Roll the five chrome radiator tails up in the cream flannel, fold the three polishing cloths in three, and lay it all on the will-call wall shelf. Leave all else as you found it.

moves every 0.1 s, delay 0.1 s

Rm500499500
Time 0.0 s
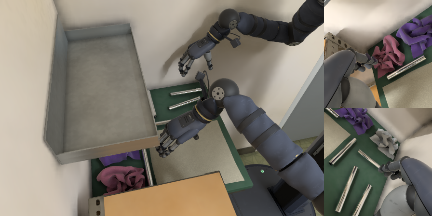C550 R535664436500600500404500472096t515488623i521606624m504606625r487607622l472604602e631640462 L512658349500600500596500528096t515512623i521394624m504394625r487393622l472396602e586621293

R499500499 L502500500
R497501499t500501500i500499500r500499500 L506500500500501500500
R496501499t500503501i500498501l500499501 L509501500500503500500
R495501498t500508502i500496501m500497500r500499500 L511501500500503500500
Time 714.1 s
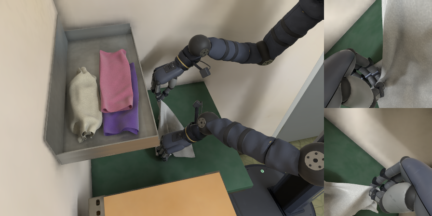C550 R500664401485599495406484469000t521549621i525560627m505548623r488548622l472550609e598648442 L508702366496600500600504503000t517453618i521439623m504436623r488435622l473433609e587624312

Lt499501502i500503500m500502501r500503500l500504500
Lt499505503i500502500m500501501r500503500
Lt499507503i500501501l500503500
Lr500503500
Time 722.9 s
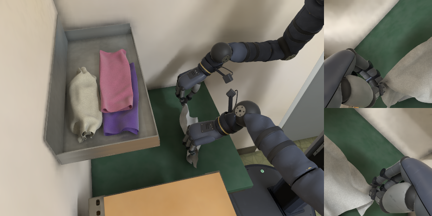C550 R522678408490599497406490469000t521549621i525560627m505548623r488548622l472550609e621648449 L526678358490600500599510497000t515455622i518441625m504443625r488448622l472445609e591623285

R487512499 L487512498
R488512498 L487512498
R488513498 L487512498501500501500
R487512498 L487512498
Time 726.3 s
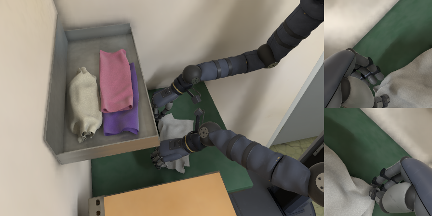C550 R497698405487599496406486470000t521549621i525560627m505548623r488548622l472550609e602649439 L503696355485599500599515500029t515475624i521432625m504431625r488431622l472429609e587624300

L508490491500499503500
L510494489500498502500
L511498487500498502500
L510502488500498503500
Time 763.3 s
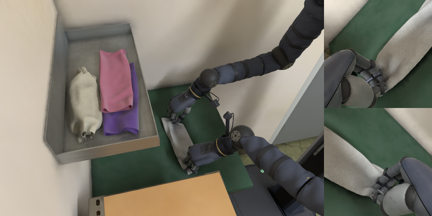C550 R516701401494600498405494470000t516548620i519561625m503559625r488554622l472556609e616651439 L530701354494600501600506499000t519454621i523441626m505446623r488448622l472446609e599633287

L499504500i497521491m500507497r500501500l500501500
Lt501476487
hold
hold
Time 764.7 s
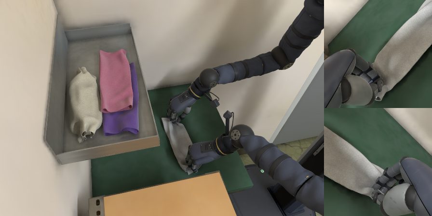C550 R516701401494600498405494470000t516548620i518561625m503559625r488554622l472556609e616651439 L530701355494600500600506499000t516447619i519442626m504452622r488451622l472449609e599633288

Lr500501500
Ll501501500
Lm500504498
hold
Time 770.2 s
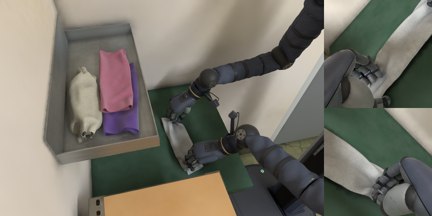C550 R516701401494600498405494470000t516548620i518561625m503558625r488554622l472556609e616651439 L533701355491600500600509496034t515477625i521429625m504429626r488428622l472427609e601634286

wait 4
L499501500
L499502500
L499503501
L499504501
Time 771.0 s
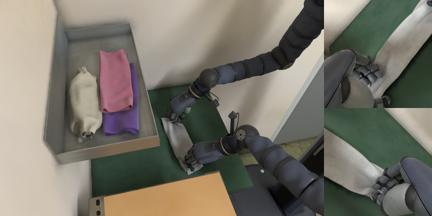C550 R516701401494600498405494470000t516548620i518561625m503558625r488554622l472556609e616651439 L533701355491600500600509496034t515477625i521429625m504429626r488428622l472427609e601634286

L499505500
L500504500
Lt501500500
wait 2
L499503500t502500500
hold
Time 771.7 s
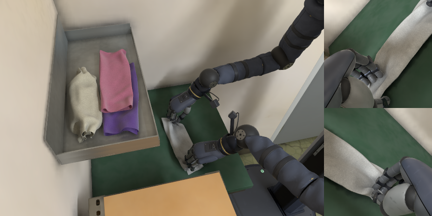C550 R516701401494600498405494470000t516548620i518561625m503558625r488554622l472556609e616651439 L533701356491600500600509496034t514478624i521429625m504429626r488428622l472427609e601634287

L499503500500500500500
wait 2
Lt501498500i500501500m500501500r500505500l500505500
L499503500500500501500t501494499i500503499m500502499r500506500l500506500
L499503500500500502500t501489498i499506499m500504499r500506500
L498503500500500502500t502481495i499509498m500505498
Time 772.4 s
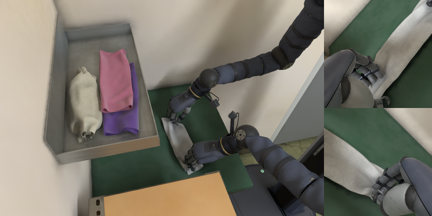C550 R516701401494600498405494470000t516548620i518561625m503558625r488554622l472556609e616651439 L533701356491600500599509496032t514477624i521431625m504430625r488433622l472431609e601634287

L497503500500500503500t502480495i499508498m500505499l501501500
Lt502483495i500509498m501506499r500502500l501503500
L499501500500500502500r500503500
L499502500500500502500t501495499i500505499m500504499r500504500l500504500
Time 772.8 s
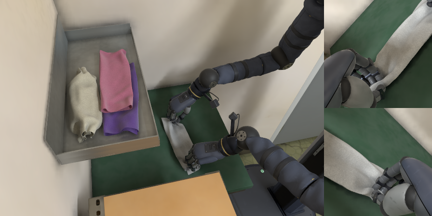C550 R516701401494600498405494470000t516548620i518561625m503558625r488554622l472556609e616651439 L532702356488599500599512495004t516456619i521440623m504437624r488436622l473434609e602635287

L498503500500500502500t500495499i500506499m500504499r500504500l500504500
L498503500500500502500t500496499i500505499
L498504500500500502500t501493498i500507499m500504500r500503500l500503500
L498504500500500502500
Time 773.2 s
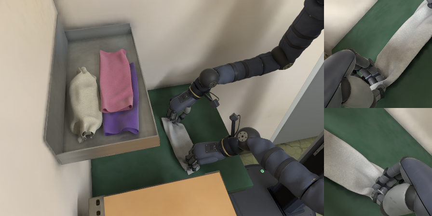C550 R516701401494600498405494470000t516548620i518561625m503558625r488554622l472556609e616651439 L532702356484599501599516495002t516457620i521441624m504439623r488440622l473438609e603635287

L498504499500500502500t500494498i500506499m500503500r500502500l500502500
L499504499t500495499r500502500l500502500
Lt500498500i500504499m500502500r500502500l500502500
Lt499501501i500502500r500502500l500502500
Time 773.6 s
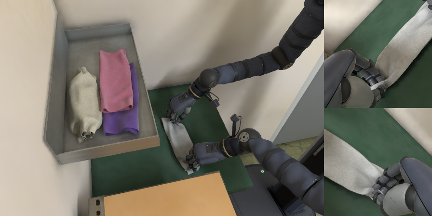C550 R516701401494600498405494470000t516548620i518561625m503558625r488554622l472556609e616651439 L531702356481598501598519495002t517458621i521441624m504441624r488443622l472442609e604636287

Lt499503502i500501500m500501501
Lt499499500i500503499m500501500r500501500l500501500
L499504499t501489496i499509497m500504499r500501500l500501500
L499503499t502479490i499515494m500507497r500502500l500501500
Lt503475487i499517493m500508496
Lm501508496l500501500
Lm501508497l500501500
Li498518493
Lt502475487m500509497r500501500l500501500
Ll500501500
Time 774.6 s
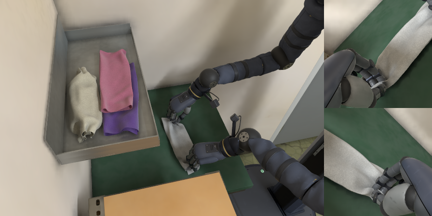C550 R516701401494600498405494470000t516548620i518561625m503558625r488554622l472556609e616651439 L531702356481598501598519495000t517456621i521441625m504443624r488446622l472444609e604636287

Li500519492
Li501520492m501509496r500501500l500501500
R500503501 L500503499500500499500t504475487
R499500501 L499501499r500501500
R499497501500501500500 L498497499l500501500
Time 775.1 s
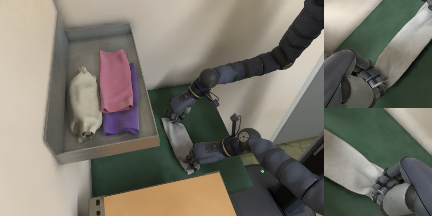C550 R516701401494600498405494470000t516548620i518561625m503558625r488554622l472556609e616651439 L531702356481598501598519495000t517456622i521441625m504443625r488448622l472446609e604636287

R498494501500501502500m501490496 L497493500500500499500t502474486r500501500
R498490500500500502500 L496489500500501499500m500509496
R498487500499500502500r500499500 L496486500
R498486500499500503500t502521489l501499500 L495485500500501499500
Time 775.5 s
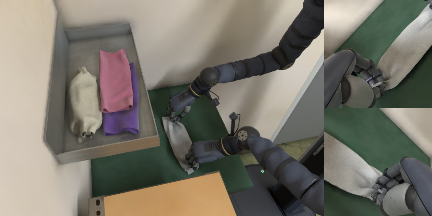C550 R516699402493600498405493471000t517548620i518560625m503556624r488554622l472556609e616651439 L530699356483598501598517495000t517456622i522441625m504445624r488449622l472447609e603635286

R498486501 L495486500
R498486502500500502500 L495486501500501500500i498520492
R497485501499500502500i501480492 L494485501500501501500
R498486501499500502500 L495485501t502474486e493493498
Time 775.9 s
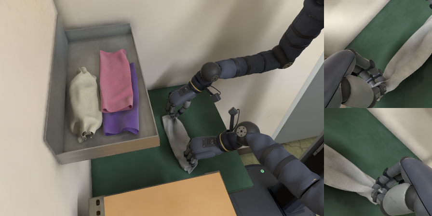C550 R514692402489599497405489471000t517548620i518561625m503556624r488553622l473555609e617651440 L528693356483599501598517493000t518456622i522441626m503446624r488449622l472447609e601632285

R498485502499500502500m501492496 L495486501r500501500l500501500e492493498
R498486502500500502500 L495486501m501508497e494494499
R497487501500500502500 L496487502500501501500e495495499
R498489501 L496489501t501473486
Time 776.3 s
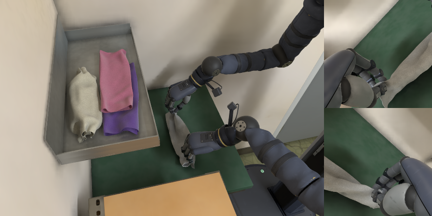C550 R513686403486599496405486471000t517548620i518561625m504556624r488553622l473555609e616650442 L525686356483598502598517493000t518456622i524442626m503447624r488449622l472447609e598630284

R499492501499500501500 L497492500i496521491
R499494501 L498494500r500501500l501501500
Lt501473485m502508496
Li497522491
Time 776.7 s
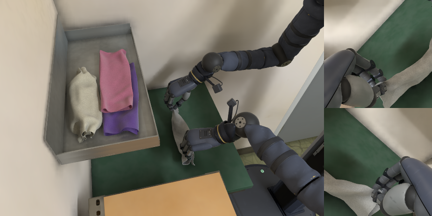C550 R512682403485599495406484471000t517548620i518561625m504556624r488553622l473555609e616650442 L524682357482598501598518492000t518455622i523441626m503447625r488450622l472448609e596628283

Ll500501500
L500500500
Lt501472485m500509496
hold
L501500500
Li497523490r500501500
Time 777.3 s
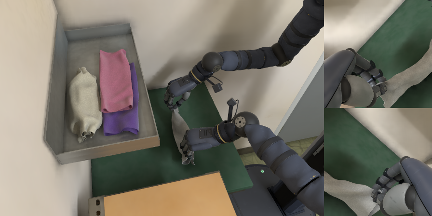C550 R512682403484599495406484471000t517548620i518561625m504556624r488553622l473555609e616650442 L524682357482598501598518492000t518455623i523441626m504447625r488451622l473449609e596628283

hold
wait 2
R499496500500500501500 L499496500
R498491501500500502500 L498491501500500501500
R497487502500500502500 L497486502500501502500
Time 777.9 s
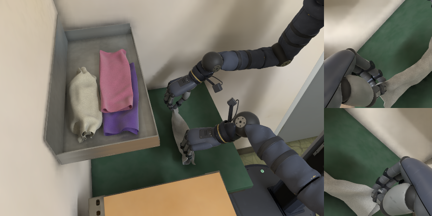C550 R512681403484599495406483471000t517548620i518561625m504556624r488553622l473555609e616650442 L524681357482598502598518492000t518455623i522441626m504447625r488451622l473449609e596628283

R497484503499500502500 L495483503500501502500
R496480503499500503500 L494480504500501502500
R496478503499499504500 L494478504500501503500
R495478503499499504500 L494478504500500503500e492491499
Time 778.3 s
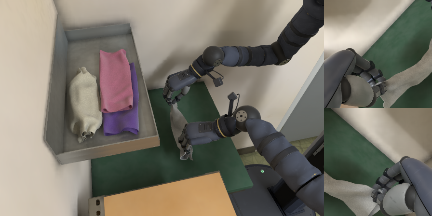C550 R511674404480598494406479471000t517548620i518561625m504556624r488553622l473555609e615649444 L522674358479598502597521491000t518455623i522441626m504447625r488451622l473449609e594626283

R495478503499500503500 L494477504500500503500
R494477503499500502500 L494478503501500502500
R494477503499500502500 L494478502501500502500
R494477503499500503500 L494477503500500503500
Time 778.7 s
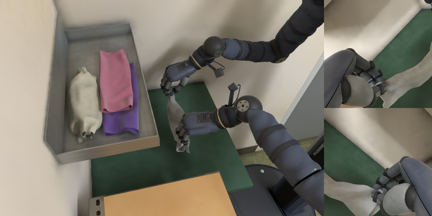C550 R508664405476597493408475471000t517548620i518561625m504556624r488553622l473555609e612648446 L519664360475597502596525491000t518455623i522441626m504447625r488451622l473449609e591623283

R494478503499500503500 L494477503500500503500
R495479503499500502500 L494479503500500503500
R496482502500500502500 L495482502
R496486501500500502500 L496486501500500501500e494492499
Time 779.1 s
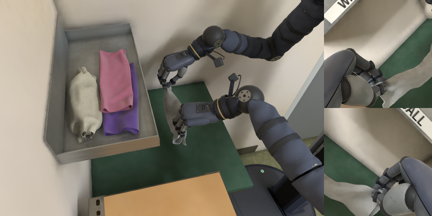C550 R505654407472596491409471471000t517548620i518561625m504556624r488553622l473555609e608647448 L516654361471596503595529491000t518455623i522441626m504447625r488451622l473449609e589620284

R497490501 L497490501
R499495501 L499495501500500501500
R500498500
hold
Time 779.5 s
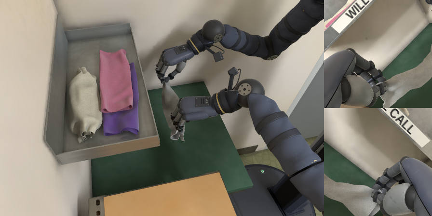C550 R504650407470595491409469472000t517548620i518561625m504556624r488553622l473555609e605647449 L515650361469595503595531491000t518455623i522441626m504447625r488451622l473449609e587618284

hold
hold
Re501502496
Re503506486
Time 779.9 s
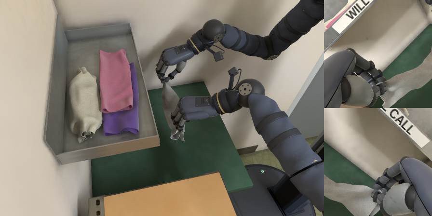C550 R504650407470595491409469471000t517548620i518561625m504556624r488553622l473555609e605647449 L515650361469595503595531491000t518455623i522441626m504447625r488451622l473449609e587618284

Re504509476
Re503509472
Re502508474 L500500499
hold
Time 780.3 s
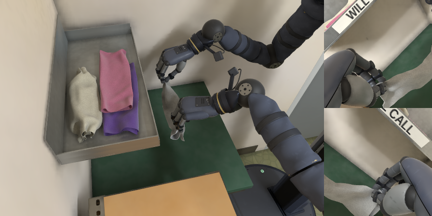C550 R504650407470595491409469471000t517548620i518561625m504556624r488553622l473555609e606650440 L515650361469595503595531491000t518455623i522441626m504447625r488451622l473449609e587618284

hold
hold
hold
hold
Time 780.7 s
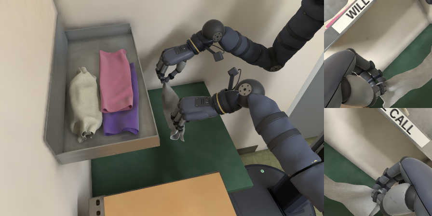C550 R504650407470595491409469472000t517548620i518561625m504556624r488553622l473555609e607651436 L515650361469595503595531491000t518455623i522441626m504447625r488451622l473449609e587618284

R500496500500500501500 L500496500
R499492500 L500492500501500501500
R499489501499500502500 L500488501501500502500
R500486501499501503500 L499486501500500503500
